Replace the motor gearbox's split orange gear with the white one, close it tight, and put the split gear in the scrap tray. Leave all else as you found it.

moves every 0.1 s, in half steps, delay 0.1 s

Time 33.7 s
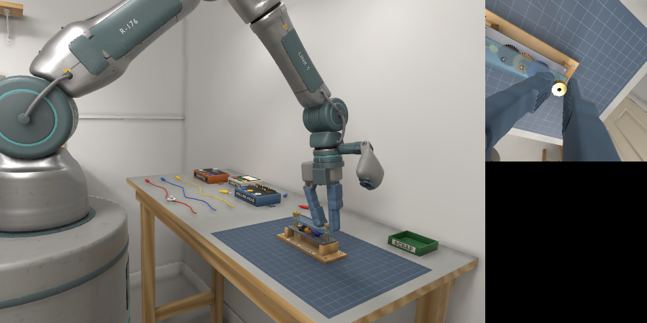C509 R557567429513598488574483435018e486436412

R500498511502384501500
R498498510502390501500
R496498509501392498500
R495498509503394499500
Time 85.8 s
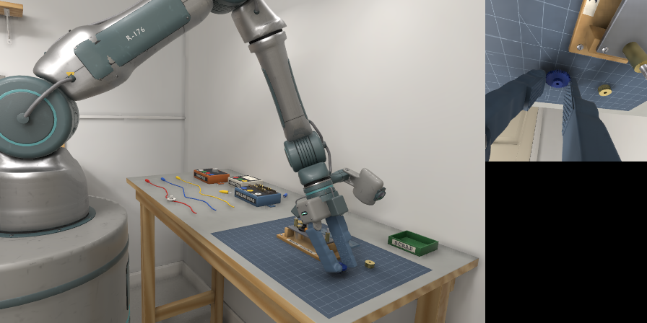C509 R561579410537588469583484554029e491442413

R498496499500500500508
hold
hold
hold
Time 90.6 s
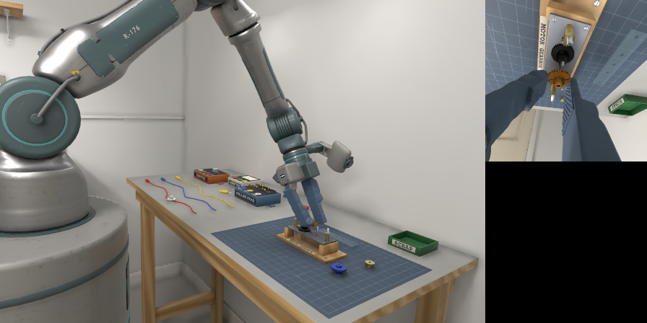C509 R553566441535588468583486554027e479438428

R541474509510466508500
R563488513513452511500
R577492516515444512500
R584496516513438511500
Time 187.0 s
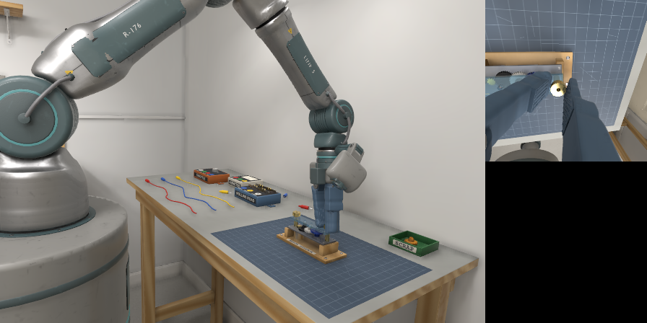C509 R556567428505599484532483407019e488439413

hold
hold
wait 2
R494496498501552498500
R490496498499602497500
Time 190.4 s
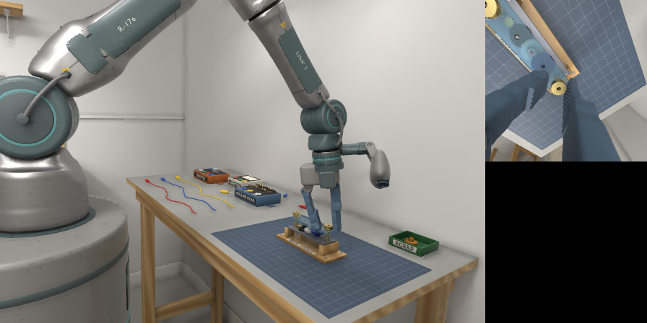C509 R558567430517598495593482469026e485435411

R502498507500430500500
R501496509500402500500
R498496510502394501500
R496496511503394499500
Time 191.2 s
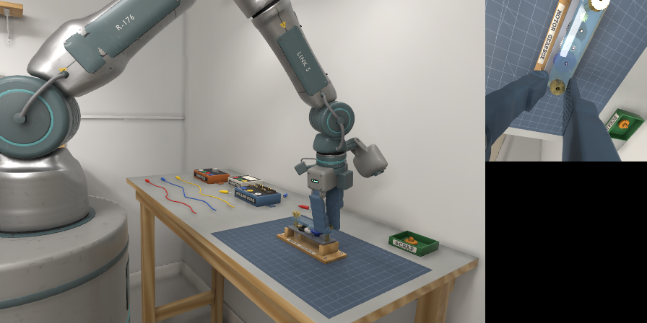C509 R557567433512598513567483572026e486435406

R485496505503374499500
R482496502503372499500
R484496498503372499500
R482498496500372500500
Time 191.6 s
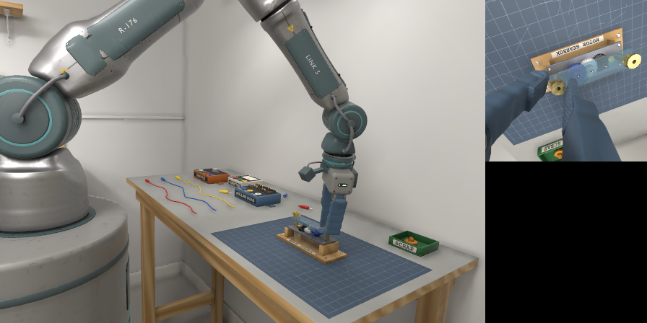C509 R555567434500598517500483598026e489438405

R486500493500370500500
R486498491500372500500
R490498488502372501500
R493496485502372501500
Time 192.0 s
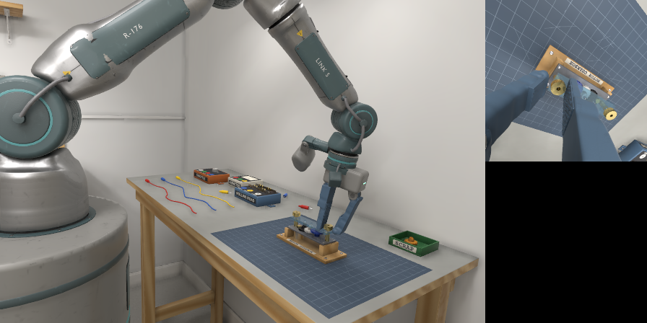C509 R552567433486599509417483553026e492441407

R497496484500372500500
R499498485500372500500
R502498488500372500500
R507498488500372500500
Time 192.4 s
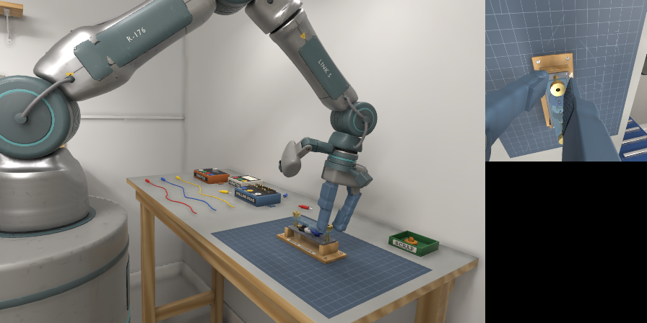C509 R552567430484599495407483468026e492443410

R508498490501374498500
R509498493501374498500
R510498495501372498500
R511498500501372498500
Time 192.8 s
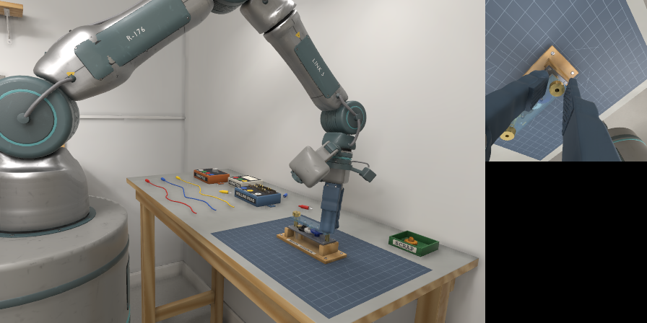C509 R554567427494599485466483407026e490441413

R509498504499400497475
R503498503498446499500
hold
hold
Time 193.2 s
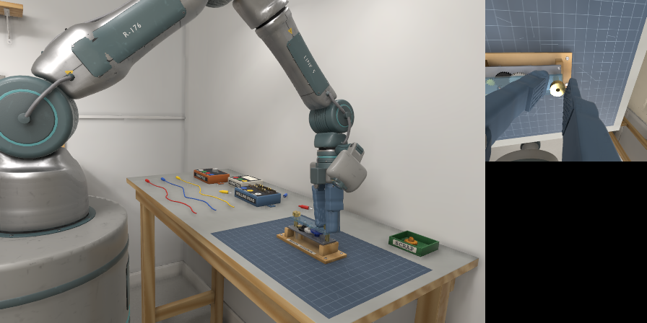C509 R556567428505598484532483407024e488439413

hold
hold
hold
hold
R494498498501548498500
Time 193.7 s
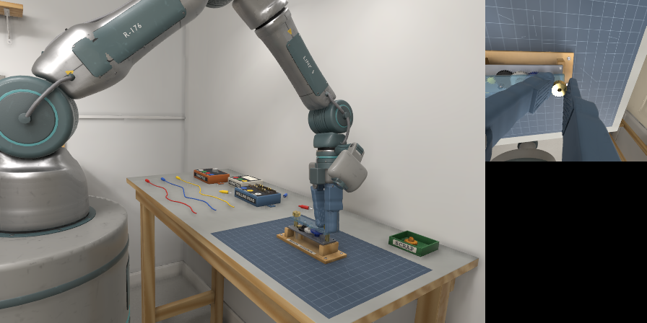C509 R556567428505598483533482407018e488439414

R490498498501596498500
R487498500500624500500
R487498501500624500500
R488498504500624500500
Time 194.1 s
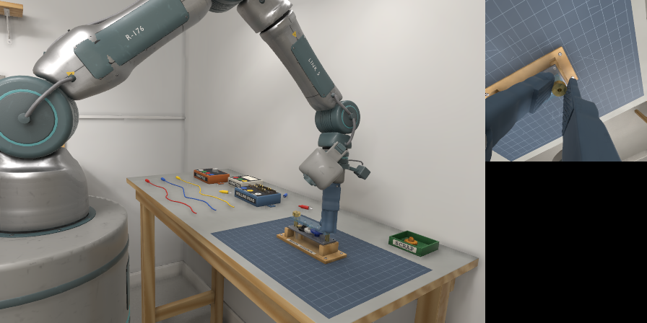C509 R554567428497598483482483403018e489441414

R489498507500624500500
R491498507500624500500
R492498510500624500500
R496498511500624500500
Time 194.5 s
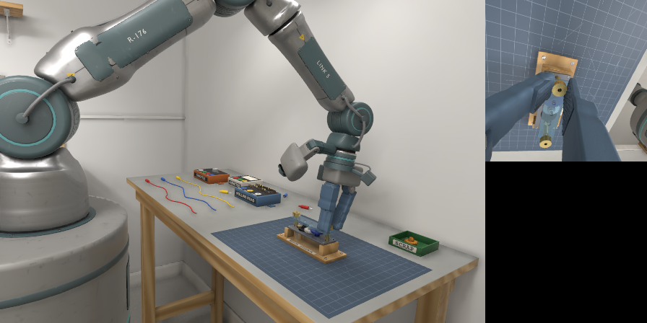C509 R553567429486599491416483449018e492443412

R498498512500624500500
R500498511500624500500
R503498510500624500500
R505498508500624500500
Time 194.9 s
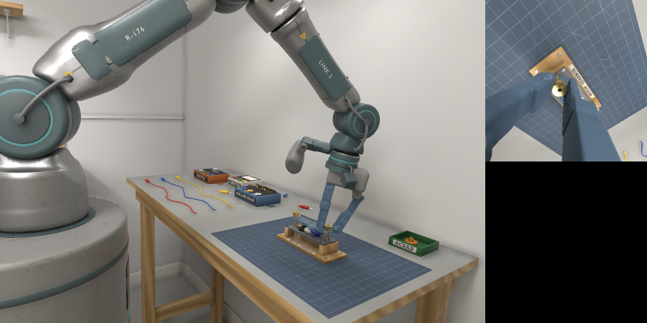C509 R552567432484599505406483530018e493443408

R508498507500622500500
R509498505498622499500
R509498504497624501500
R511498500497624501500
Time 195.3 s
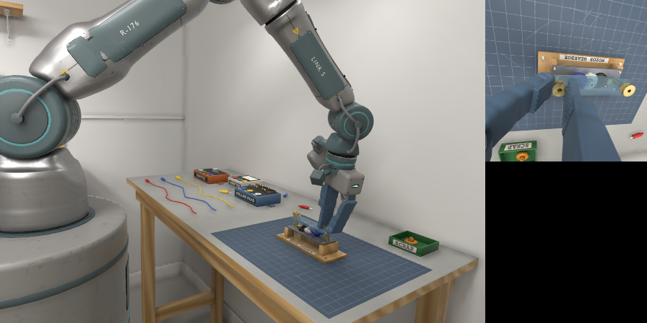C509 R554567433493598516461482590018e491439405

R510500497500622500500
R510500495498620499500
R509500493498618499500
R507500492498614499500
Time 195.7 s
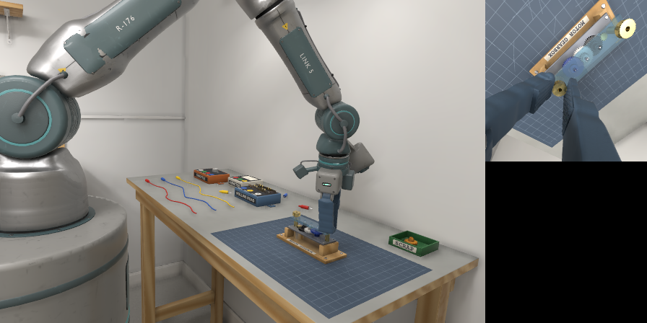C509 R556567433509598515551483584018e487436405

R504500491500610500500
R501500492500608500500
R499502491498608499500
R499500491498592499500
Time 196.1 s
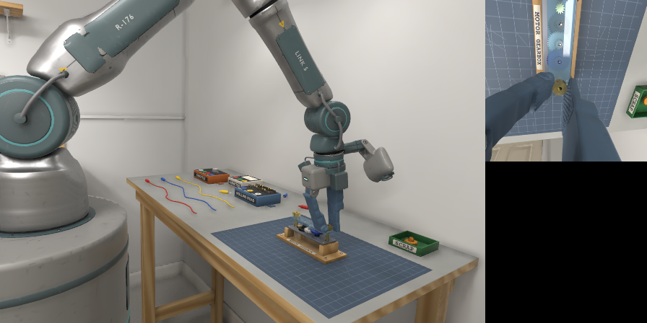C509 R558567431517598505595483526018e485434408

R498500495498556499500
hold
R498502499
hold
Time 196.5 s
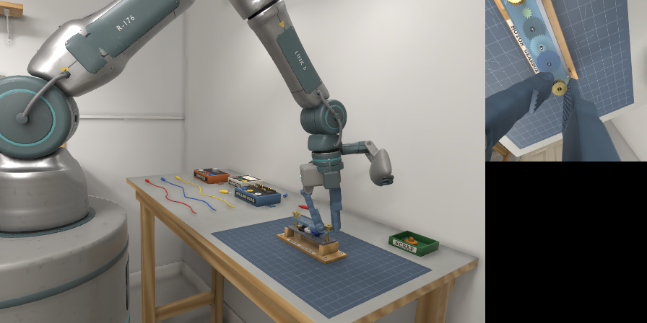C509 R558567431518598499598482493019e485434410

R498502499500502500500
R499502497500524500500
R498502495500550500500
R498502495500546500500
R497502497498524499500
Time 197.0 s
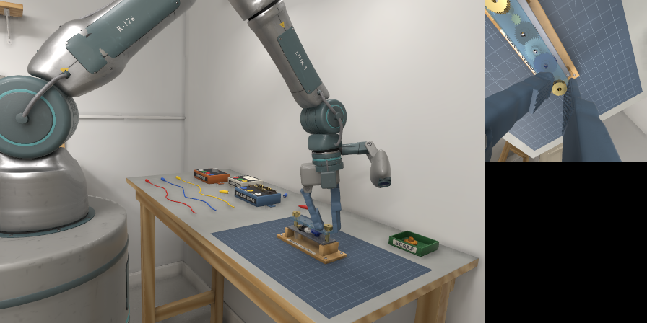C509 R558567430517598496595483473019e485435410

hold
hold
R498500499500498500510
R498500499500498500508
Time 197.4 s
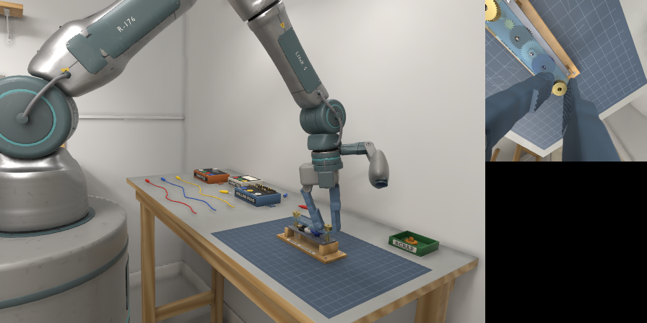C509 R557567430517598494593482467018e485435411

hold
R498500499
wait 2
R498496499
R498490499
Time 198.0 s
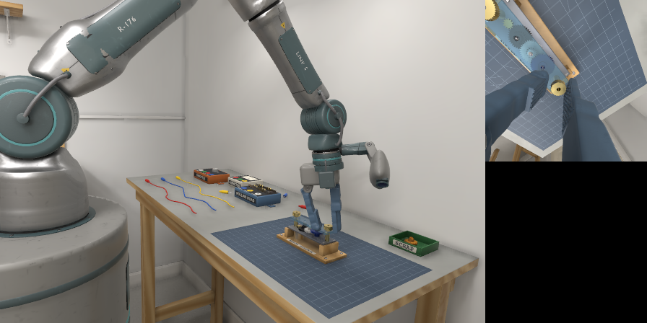C509 R558567430517598495593482468026e485435411

R498478499
R496466499502500501534
R485448499518500498500
R475434499536498494500
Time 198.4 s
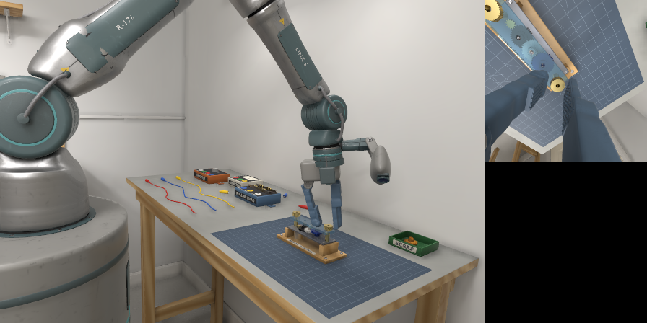C509 R558564430517598495593483468027e483433410

R467420496547498490500
R467418496549496489500
R471424498545496489500
R477436500538496491500
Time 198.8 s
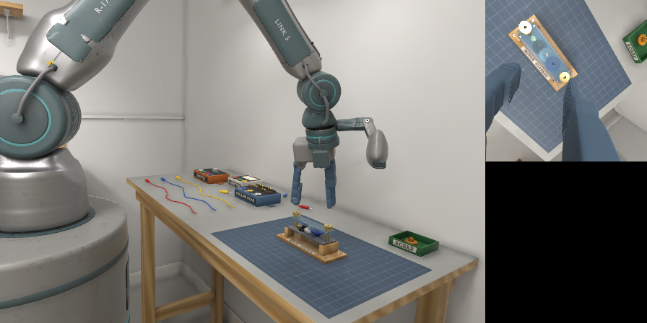C509 R552550429522595522593487465060e472422399

R485458501526496495500
R491480501
hold
hold
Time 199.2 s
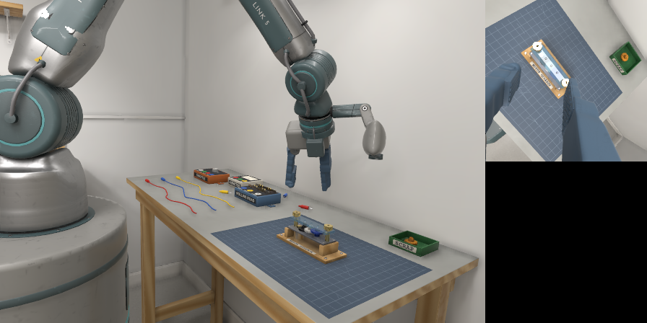C509 R549541429525588540593489465060e466418393

hold
hold
R496498500
hold
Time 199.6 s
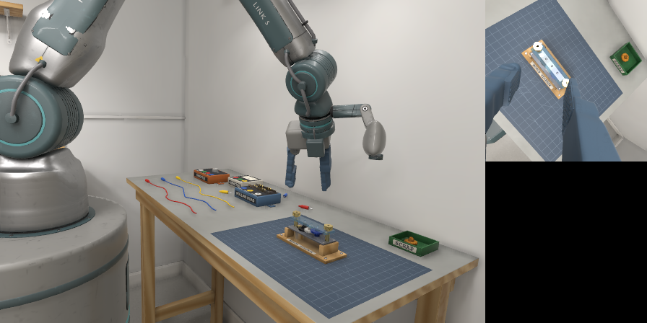C509 R549541429525588540593489465060e466418393

hold
hold
hold
hold
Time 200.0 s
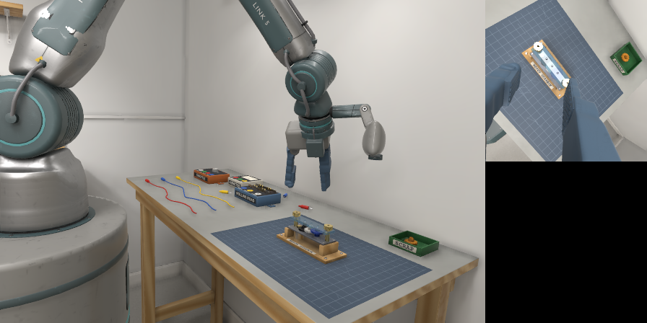C509 R549541429525588540593489465060e466417393

done
